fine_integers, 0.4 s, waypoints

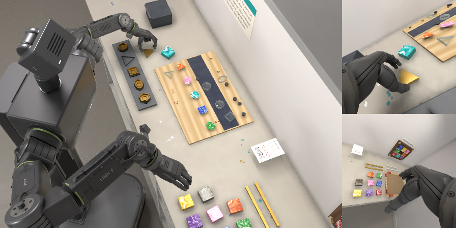R 473 -165 449, 0 0 -100, 100 0 0, 81, tips 13 -10 103, 18 89 104, 3 90 105, -11 90 102, -24 88 86. L 150 634 30, 18 -25 -95, -81 -59 0, 53, tips 12 -6 104, 20 -72 105, 5 -72 105, -8 -33 56, -18 -33 50. Base. Camera 598 -602 1531, -14 51 -85, 97 24 -2
47315,-16467,44945,-22226,-22195,31,8060,1255,-1035,10329,1774,8899,10427,331,8962,10528,-1054,8990,10218,-2366,8784,8576,14981,63354,2994,26428,-13478,4205,5336,1233,-632,10442,1982,-7224,10539,503,-7232,10507,-801,-3346,5577,-1770,-3262,4999,0,0,0

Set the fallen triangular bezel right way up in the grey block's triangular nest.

47313,-16467,44945,-22215,-22184,27,8060,1252,-1034,10329,1776,8898,10428,330,8961,10528,-1056,8989,10218,-2367,8783,8577,15054,63074,2367,26433,-13467,4201,5072,1228,-776,10441,1977,-7112,10540,504,-7105,10507,-901,-3346,5579,-1795,-3269,4975,-6,4,-2
